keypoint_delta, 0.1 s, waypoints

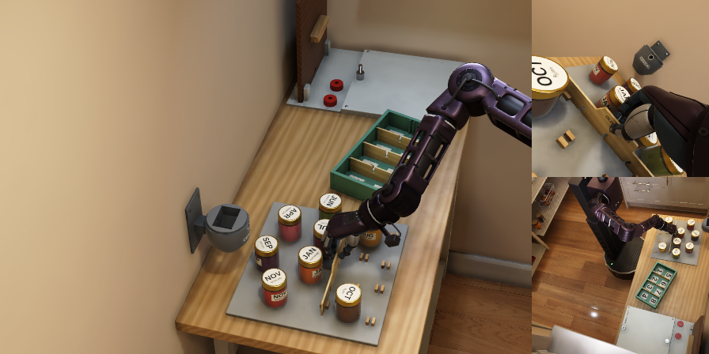R 91 1345 1273, -14 99 5, -99 -15 8, 7, tips 13 30 105, 17 51 105, 3 48 105, -11 47 103, -23 49 92. Base. Camera 1417, -3 66 75, 100 4 0

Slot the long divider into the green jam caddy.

R491501502508500496520504496t500505500i500496500m500495500r500495500l500496500 B500500500
